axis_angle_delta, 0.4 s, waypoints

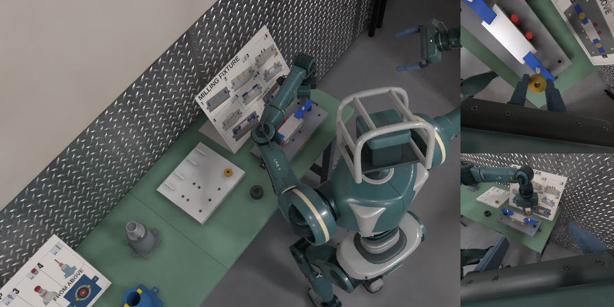R 316 -353 401, 61 60 -52, 77 -60 21, 110. L 496 -101 149, -1 0 -100, 80 -60 -1, 30. Base. Camera -376 571 1721, 46 -18 -87, -53 -84 -11

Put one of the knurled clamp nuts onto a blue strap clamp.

right position: 0.0 0.1 0.0
left position: 0.0 0.0 -2.8; rotation: -0.33 -0.32 0.89 1.2; gripper: 2.1
base: 0.0 0.0 0.0
